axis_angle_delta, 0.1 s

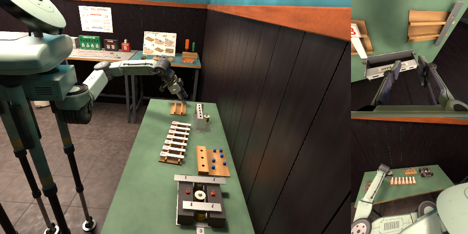R 748 223 127, 54 22 -81, 10 94 32, 41. Base. Camera 511 -833 607, 16 86 -49, 99 -15 6

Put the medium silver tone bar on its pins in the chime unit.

position: 0.4 5.8 0.0; rotation: -0.81 0.59 0.00 1.8
